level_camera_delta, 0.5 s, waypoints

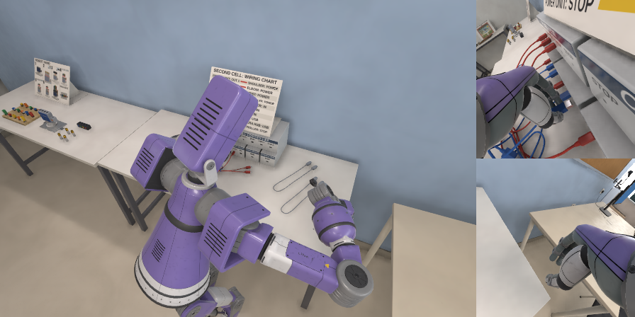R 361 921 615, 1 100 9, 100 -2 9, 25, tips 15 27 124, 24 67 125, 7 66 125, -10 41 66. L -120 1045 1180, 4 99 10, 88 2 -47, 10, tips 14 -35 124, 23 -59 125, 6 -59 125, -10 -43 56. Base. Camera 1113, -2 69 72, 100 3 0

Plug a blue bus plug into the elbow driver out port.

R500500500500500500501t500500500i500499500m500500500r500500500 L501526503501500500490t501482493i499509496m500508497r500500500 B500500500
